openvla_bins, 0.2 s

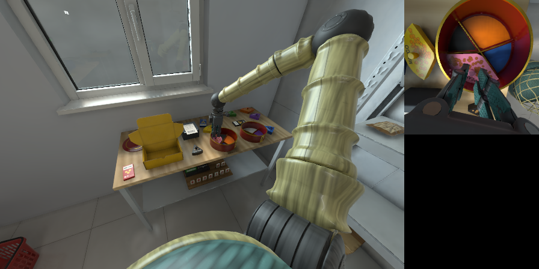R 91 -10 894, 0 78 63, 11 62 -77, 22. Base. Camera 638, 0 -78 -62

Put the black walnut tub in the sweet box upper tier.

111 117 106 128 119 121 65 128 128 128
